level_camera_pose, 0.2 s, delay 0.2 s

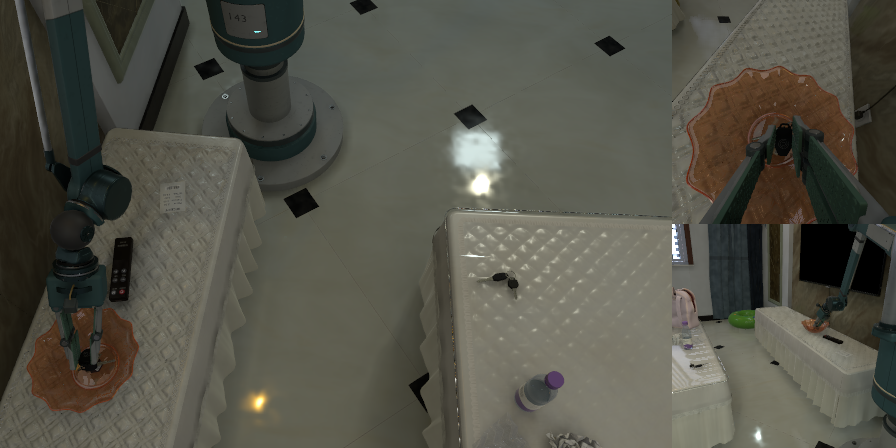R -563 1225 360, -7 77 -63, -97 -20 -12, 27. Camera 1288, 1 87 50, 100 -1 0
R359806340493577437403480488027

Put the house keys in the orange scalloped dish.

R356811343492578438403481489018
